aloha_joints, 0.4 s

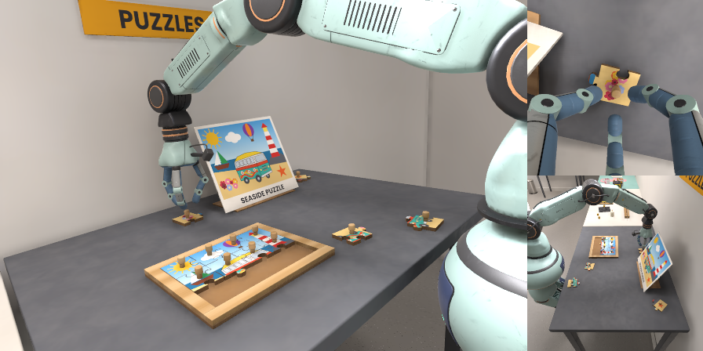R joints 5 55 56 1 62 -67, 645 -63 53, -1 0 -100, 47 88 0, 34, tips 0 -25 146, 22 12 146, -22 13 147. Torso joints 287. Base. Camera 52 515 292, 51 -83 -23, -86 -51 -8
[0.093, 0.960, 0.981, 0.009, 1.082, -1.174, 0.24, 0.000, -0.025, 0.146, 0.022, 0.012, 0.146, -0.022, 0.013, 0.147, 0.287, 0.000, 0.000, 0.000]

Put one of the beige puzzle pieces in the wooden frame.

[0.092, 0.989, 0.984, 0.009, 1.050, -1.179, 0.13, 0.000, -0.018, 0.146, 0.015, 0.009, 0.146, -0.014, 0.008, 0.146, 0.287, 0.000, 0.000, 0.000]
